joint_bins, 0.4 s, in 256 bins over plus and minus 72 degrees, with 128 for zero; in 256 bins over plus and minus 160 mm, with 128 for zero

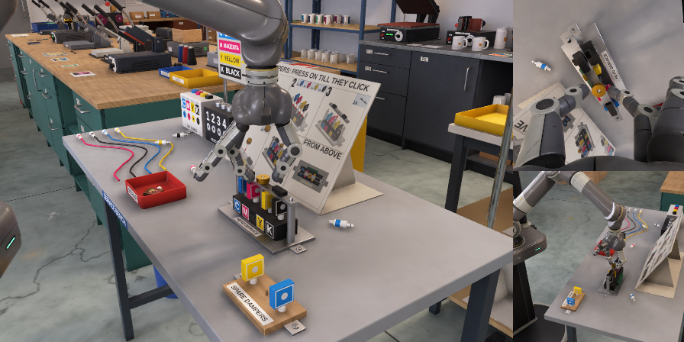R joints -65 43 -58 91 15 81 164, 585 255 997, 0 0 -100, -99 14 0, 32, tips 0 -29 176, 30 120 161, 0 27 178, -30 117 164. Torso joints 734. Camera 463 -561 1332, 12 92 -37, 99 -14 -2

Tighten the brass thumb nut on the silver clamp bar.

131 124 134 128 123 126 93 55 128 128 128 128 129 127 128 128 128 128 131 125 127
